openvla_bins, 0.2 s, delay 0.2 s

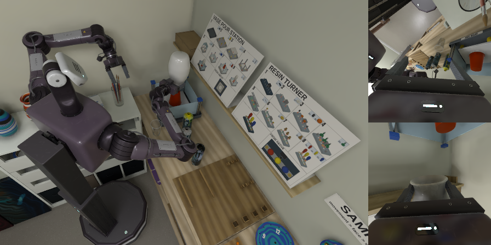R -40 -252 1276, 52 -46 72, -83 -46 31, 79. L -369 -257 1202, 32 90 31, 41 -43 81, 110. Base. Camera 1174, 9 -62 -78

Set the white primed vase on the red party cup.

127 129 161 129 143 143 162 128 128 128 128 128 128 255 128 128 128
